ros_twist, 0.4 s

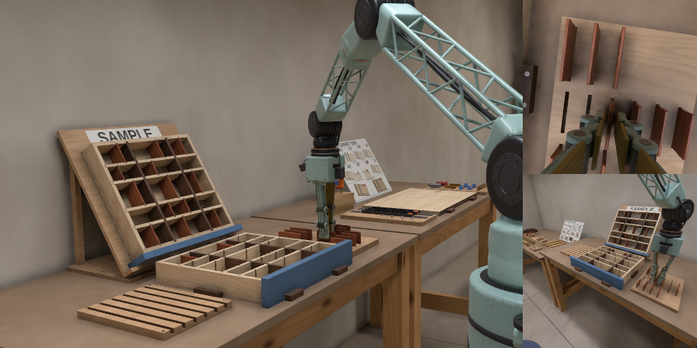R 773 -574 57, 0 0 -100, 3 -100 0, 16. Camera -177 1108 477, 58 -81 -12, -82 -58 -2

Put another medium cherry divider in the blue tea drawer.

twist: {linear: {x: 0.000, y: 0.000, z: 0.000}, angular: {x: 0.00, y: 0.00, z: 0.00}}
gripper: {position: 0.001}
